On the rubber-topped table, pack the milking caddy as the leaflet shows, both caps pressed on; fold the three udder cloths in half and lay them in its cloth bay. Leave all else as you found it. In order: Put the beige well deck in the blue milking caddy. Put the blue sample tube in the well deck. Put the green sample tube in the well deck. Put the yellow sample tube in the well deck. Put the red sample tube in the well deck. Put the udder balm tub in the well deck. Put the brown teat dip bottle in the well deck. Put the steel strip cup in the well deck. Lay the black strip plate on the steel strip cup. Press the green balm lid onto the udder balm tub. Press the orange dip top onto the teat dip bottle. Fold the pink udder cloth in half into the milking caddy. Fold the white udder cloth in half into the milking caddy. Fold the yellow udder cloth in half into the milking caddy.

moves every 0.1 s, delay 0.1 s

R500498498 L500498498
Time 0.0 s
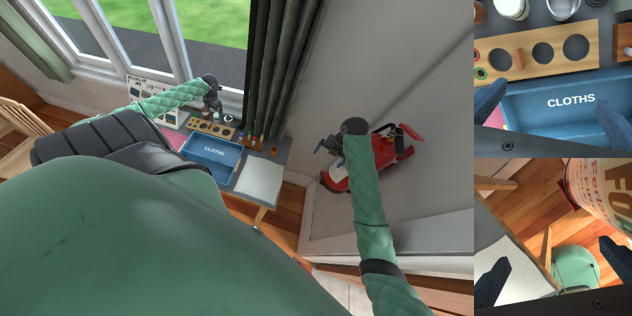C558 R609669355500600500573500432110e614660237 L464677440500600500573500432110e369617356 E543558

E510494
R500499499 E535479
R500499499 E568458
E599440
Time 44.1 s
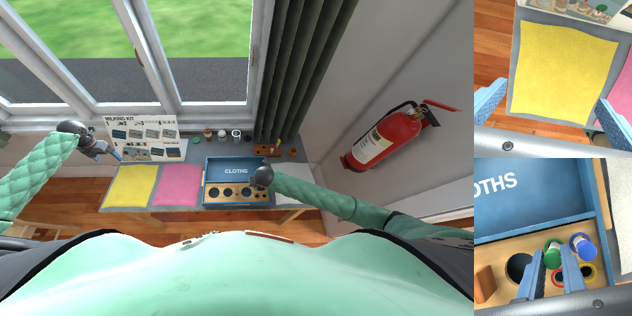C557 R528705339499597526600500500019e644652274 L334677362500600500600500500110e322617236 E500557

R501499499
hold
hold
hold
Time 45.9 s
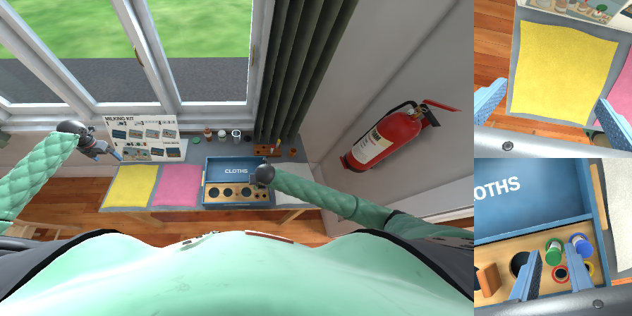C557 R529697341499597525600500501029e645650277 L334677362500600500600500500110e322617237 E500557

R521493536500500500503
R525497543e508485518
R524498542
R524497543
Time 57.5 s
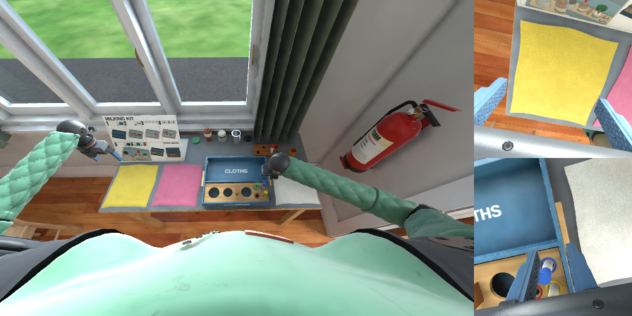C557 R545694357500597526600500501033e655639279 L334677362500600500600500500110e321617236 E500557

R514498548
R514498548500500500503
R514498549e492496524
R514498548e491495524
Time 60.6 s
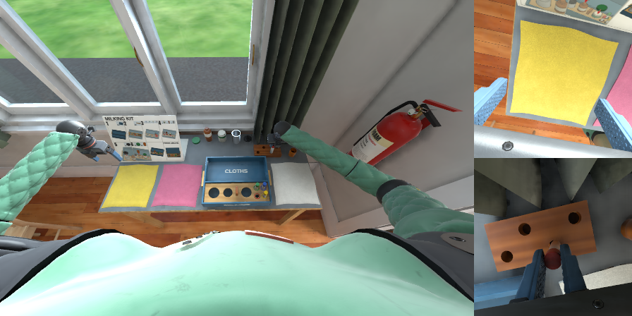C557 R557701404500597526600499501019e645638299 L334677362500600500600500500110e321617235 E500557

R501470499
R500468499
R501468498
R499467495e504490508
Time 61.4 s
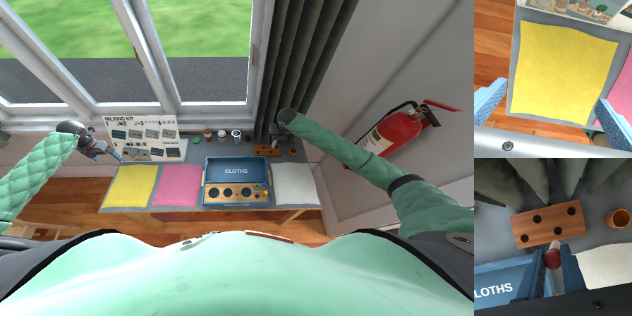C558 R554677395500597526600499501019e650632299 L334677362500600500600500500110e321617235 E500557

R484495456
R483499454
R483500454e500508489
R484500454e500507490
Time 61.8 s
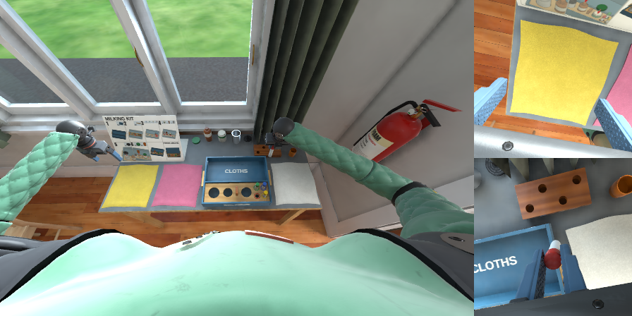C557 R546676376500596526600499501019e652635293 L334677362500600500600500500110e321617236 E500557

R484500454e499508490
R484499453
R484499455
R483499453
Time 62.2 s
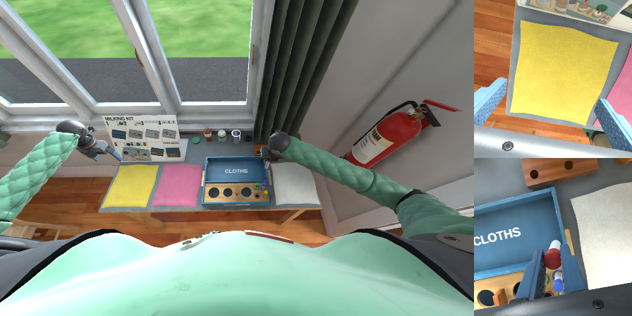C557 R538676355500597526600499501019e651638288 L334677362500600500600500500110e321617236 E500557

R483499453
R483500453
R483500455e491514491
R486504459e491512491
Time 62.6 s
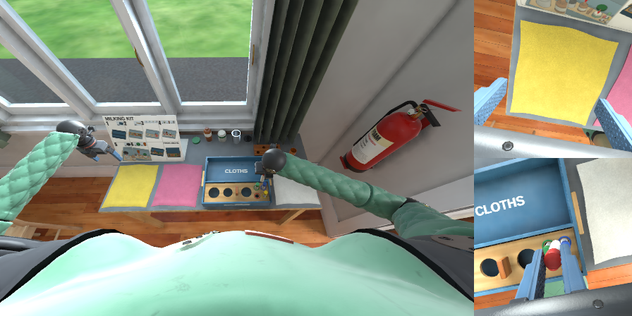C557 R531676337500597526600500501019e649644282 L334677362500600500600500500110e322617236 E500557

R489510466e492512490
R493516478e494510490
R497521490e497507492
R500522497e498504494
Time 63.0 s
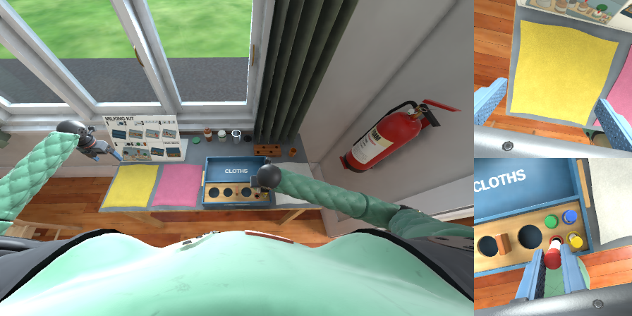C557 R528685328501597526600499501019e647648278 L334677362500600500600500500110e322617237 E500557

R501521499e499503495
R501517499e499502497
R500512499
R501506499
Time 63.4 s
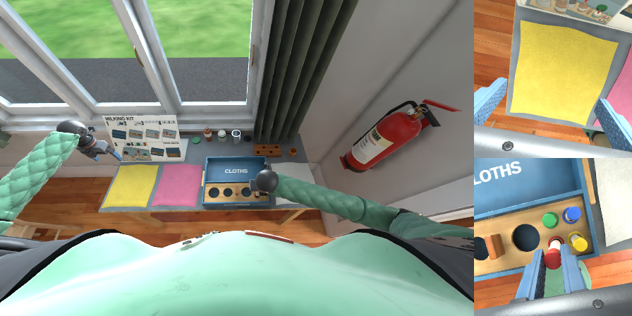C557 R527691328500597526600499501019e647649275 L334677362500600500600500500110e322617236 E500557

R501501499
hold
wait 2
R501501499
R501503498
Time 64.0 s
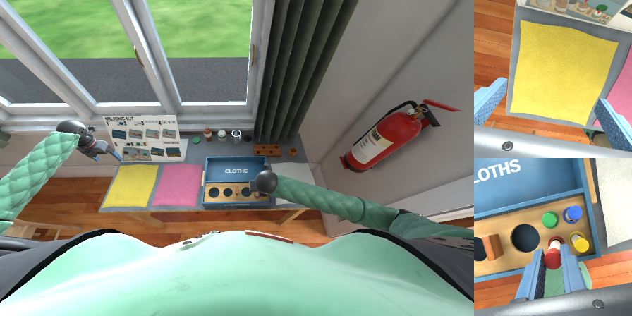C557 R527692328500597526600499501019e647649275 L334677362500600500600500500110e322617237 E500557

R501504498
R501504499
R501505499
R501505499
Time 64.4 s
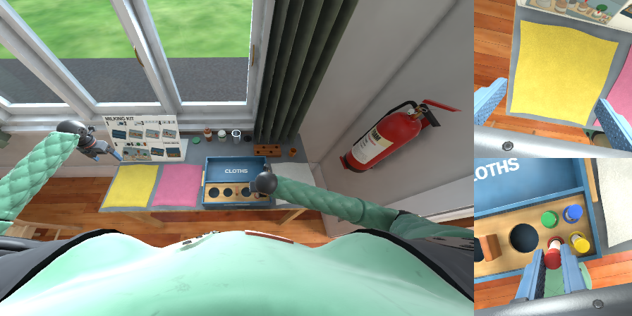C557 R528695328500597526600499501019e647649274 L334677362500600500600500500110e322617237 E500557

R501504499
R501504499
R501504499
R500504499
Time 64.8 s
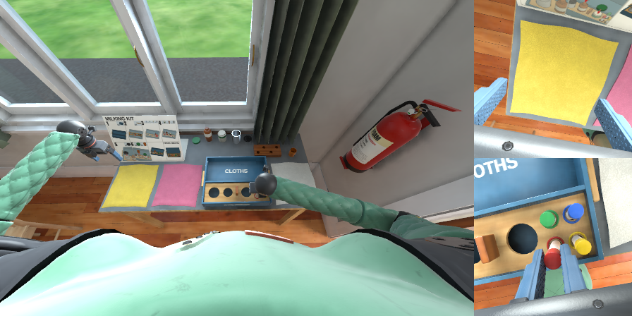C557 R528696328500597526600499501019e647649273 L334677362500600500600500500110e322617237 E500557

R500504499
R501505499
R501505499
R501504499
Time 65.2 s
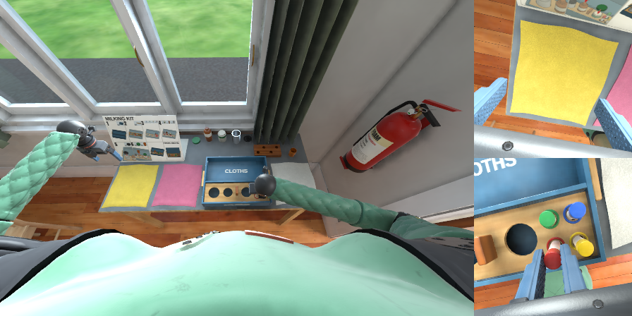C557 R528699328500597526600499501019e647650272 L334677362500600500600500500110e322617237 E500557

R501504499
R501504499
R501504499
R501505499
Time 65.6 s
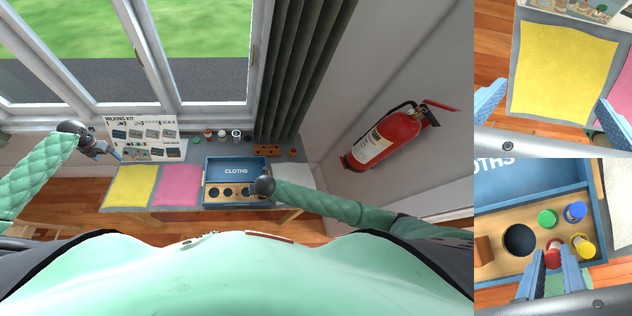C557 R527701328500597526600499501019e646650272 L334677362500600500600500500110e322617237 E500557

R501505499
R501504499
R501504499
R501504499
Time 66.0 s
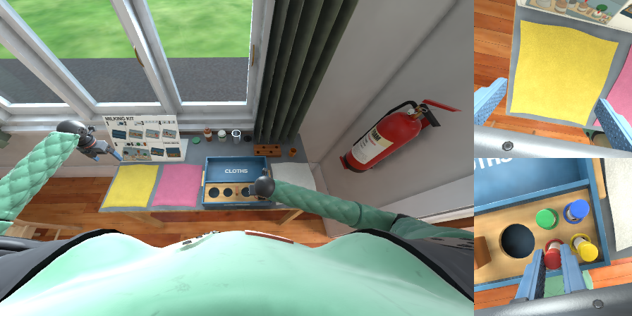C557 R528704328500597526600499501019e646651271 L334677362500600500600500500110e322617237 E500557

R501504499
R501499499
hold
hold
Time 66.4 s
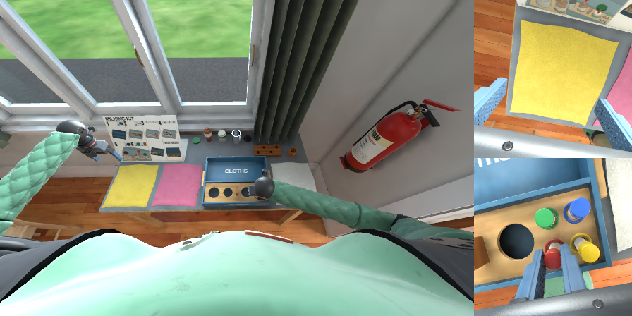C557 R528704327500597526600499501019e646651271 L334677362500600500600500500110e322618237 E500557

hold
hold
hold
R501499499500500500510
hold
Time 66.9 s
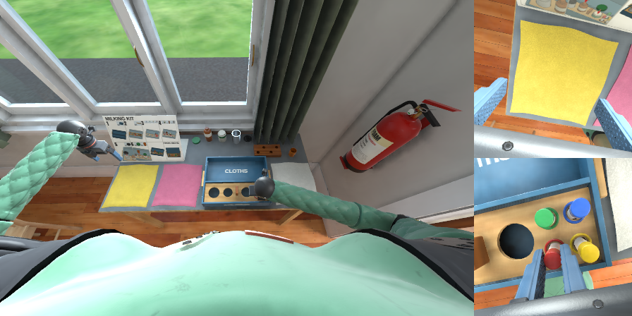C557 R528704327500597526600499501025e646651271 L334677362500600500600500500110e322617237 E500557

hold
hold
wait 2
R500491499
R500482500
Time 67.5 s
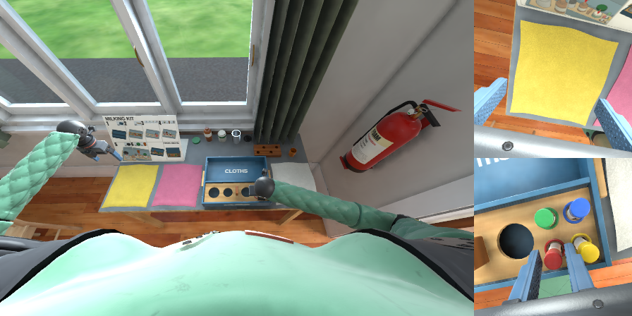C557 R528703327500597526600499501029e646651271 L334677362500600500600500500110e322617237 E500557

R498474504
R496473511499500500505
R489482524
R483493536498501500504e475508532
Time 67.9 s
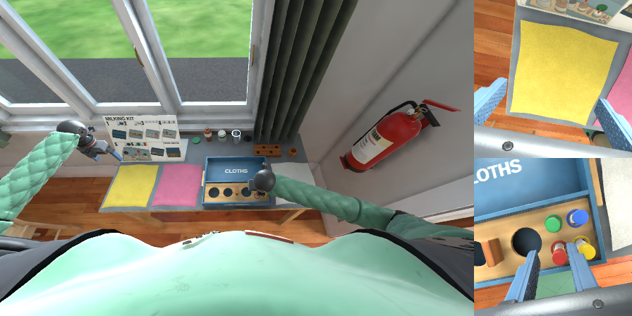C557 R524694335500597524600500501038e643651277 L334677363500600500600500500110e322617237 E500557

R479499541497500501500e471508535
R479499544497500501504e469507534
R480500542497500500500e469506532
R481500541497500500505e469504532
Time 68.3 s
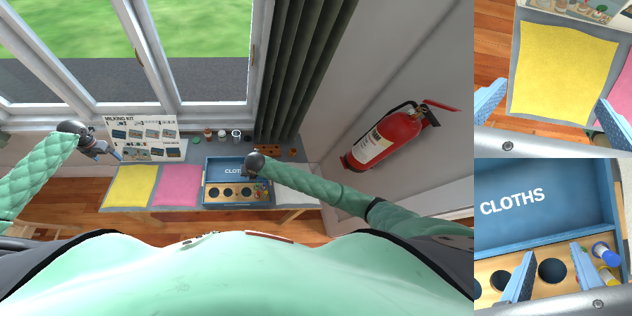C557 R515694354500598519600500501047e631654290 L334677362500600500600500500110e322617236 E500557

R480500542498500500500
R480499541498500500504
R479499543497500501500
R480500542497500501504
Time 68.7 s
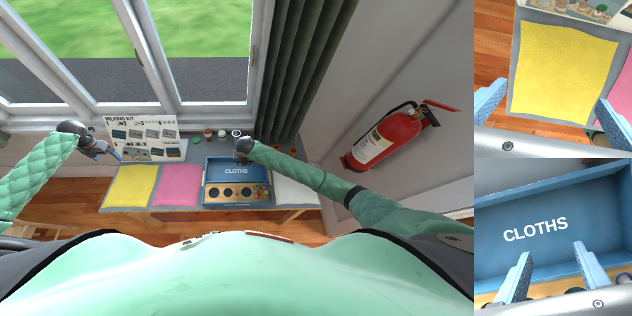C557 R507694370500599515600500501051e618655303 L334677362500600500600500500110e322617236 E500557

R480500541498500500500
R480499542498500500504e466494532
R480499543498500500500e465492533
R480499542498500500504e464492531
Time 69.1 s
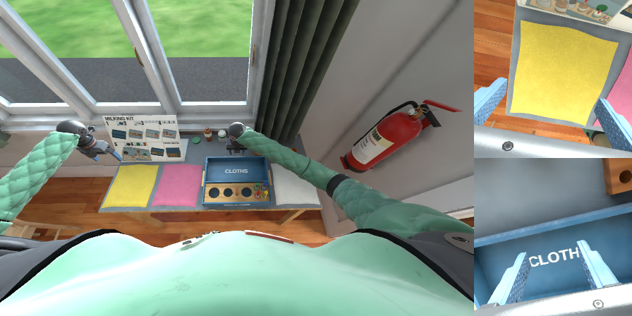C557 R498695389500599511600500501059e605653315 L334677362500600500600500500110e322617235 E500557

R479499542498500500500e462491530
R479499542497500501505e461489529
R480500542497500501500e460487528
R480500541498500500504
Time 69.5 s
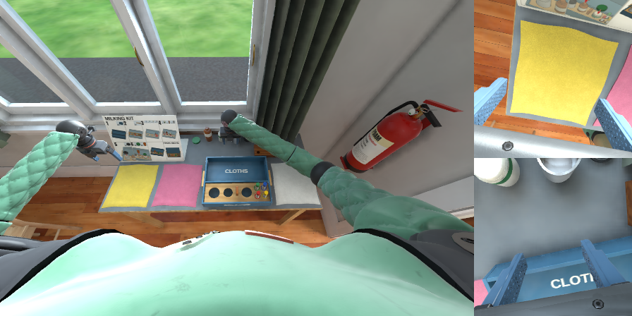C558 R489696407500600506600500501068e590649327 L335677362500600500600500500110e322617235 E500557

R480499541498500500500
R480499542498500500504
R480501541498500501500
R481503538498500501500
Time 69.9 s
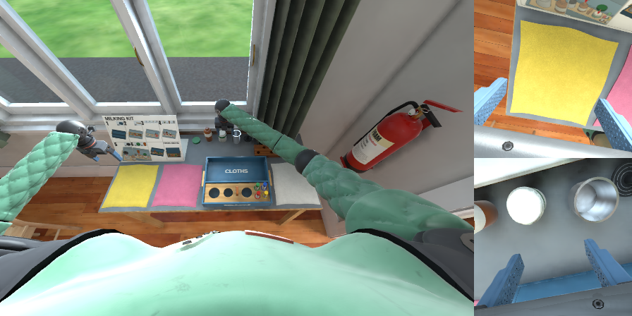C558 R480697426500600502600500501076e573642337 L335677361500600500600500500110e322617235 E500557

R486511530
R491518521500500500500
R497523510
R500521504
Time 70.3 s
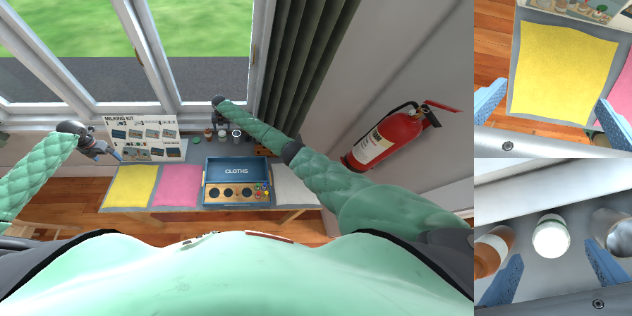C558 R475704436500600500600500501076e561638341 L335677361500600500600500500110e323617234 E500557

R501521501
R501520500e484497502
R501516499
R501512500
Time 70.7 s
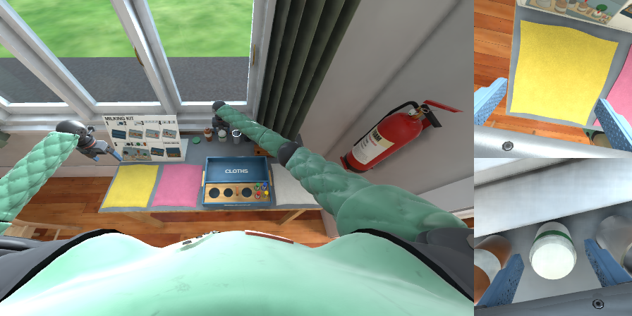C558 R475713436500600500600500501076e558638341 L335677361500600500600500500110e322617235 E500557

R501506499
R501501499
hold
hold
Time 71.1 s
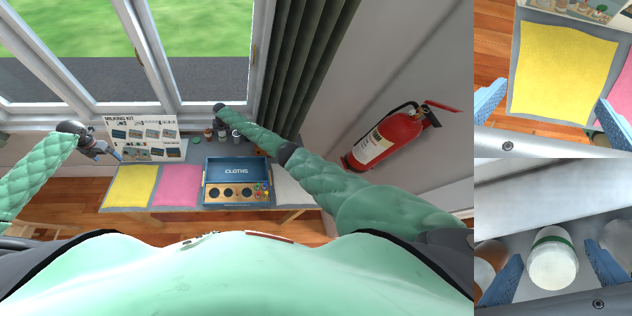C558 R475715437500600500600500501076e557639341 L335677361500600500600500500110e322617235 E500557

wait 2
R500499497500500500492
R500499496
hold
R501499499500500500492
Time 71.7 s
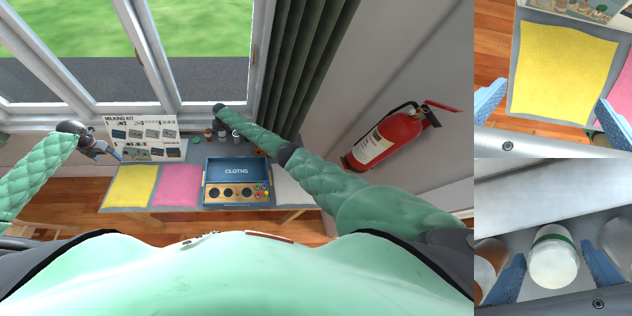C558 R475716436500600500600500501060e557639340 L335677361500600500600500500110e322617235 E500557

hold
R501498499500500500492
hold
R501498498500500500492
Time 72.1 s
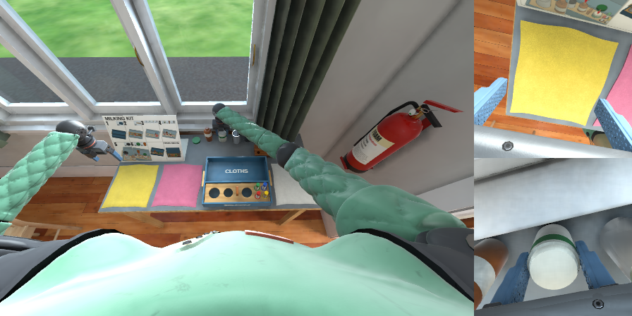C558 R475716436500600500600500501055e557639340 L335677361500600500600500500110e323617235 E500557

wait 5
R501497499
hold
hold
R501489499
R501481499
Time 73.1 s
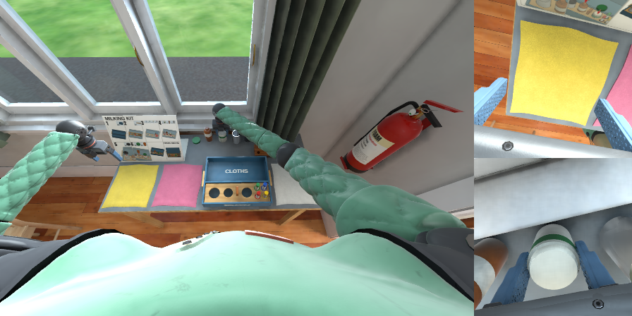C558 R475715436500600500600500501055e558639340 L335677361500600500600500500110e322617234 E500557

R501475499
R500472498
R502470497
R504470494500498500500
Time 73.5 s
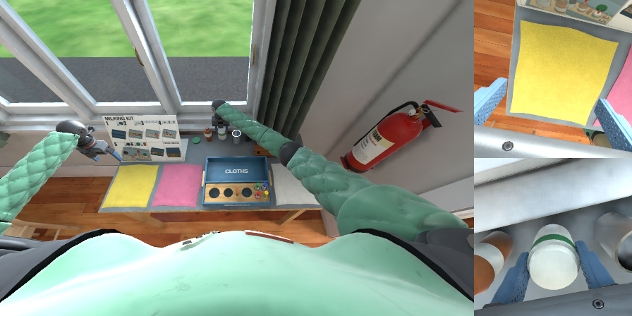C558 R475705435500600500600500501055e561638341 L335677361500600500600500500110e322617234 E500557

R508475482500494500500e514499501
R512480469500491500500e524505495
R516490460499488500500e529509490
R517496455499486500500
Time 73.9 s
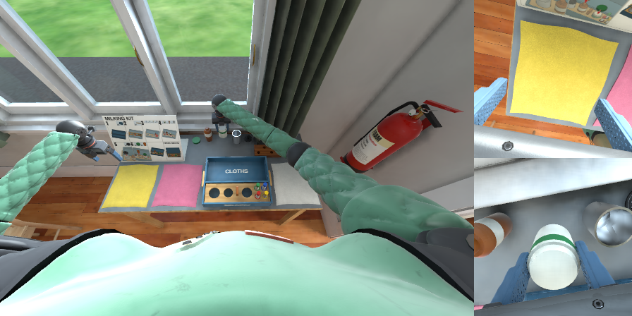C558 R479696426500600501599500511055e574640338 L335677361500600500600500500110e323617234 E500557

R518500454499486500500
R518500454499486500500
R518500453499486500500
R518500452499486500500
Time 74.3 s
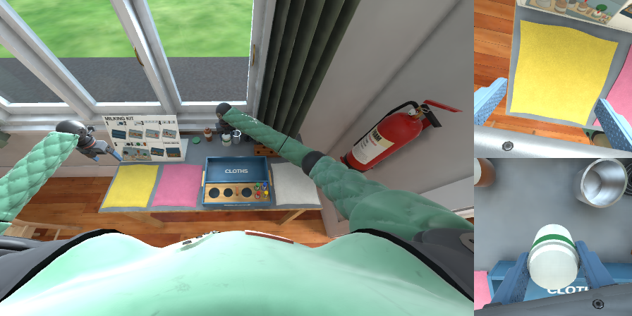C558 R485695407500600501595500532055e590646330 L335677361500600500600500500110e322617235 E500557

R518499453499485500500e530504486
R518499453499485500500e529502486
R518499454500486500500e528501485
R518500453500486500500e527501485
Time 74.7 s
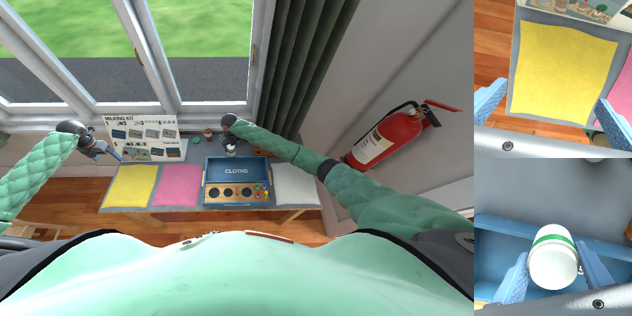C558 R493695387500600500586500551055e604647323 L335677361500600500600500500110e322617235 E500557

R518500452499485500500e527501485
R518499454499486500500e525499486
R518500453499486500500
R518500453500485500500
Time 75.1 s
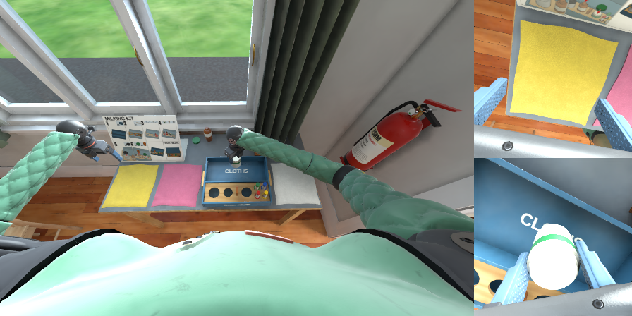C558 R500696368500600500573500568055e617647315 L334677362500600500600500500110e322617235 E500557

R518500454500486500500
R518499453499486500500
R518499453499486500500
R517499456500486500500
